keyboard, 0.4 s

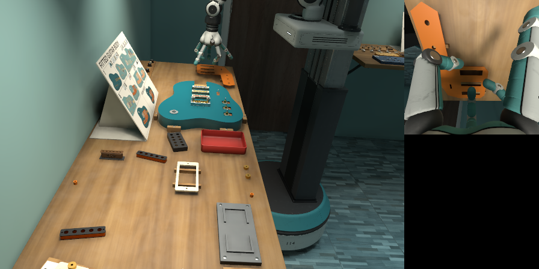R 73 509 1667, -1 100 0, -61 -1 79, 51, tips 0 -37 140, 112 -36 130, 19 25 133, -18 26 133, -113 -37 129. Base. Camera 600, 4 49 87, 100 -7 0

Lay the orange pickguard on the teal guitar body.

> d9 f13 w59 e29 x9 thumb 0 0 1 middle -1 -1 0 ring 0 -1 0 little -1 0 1
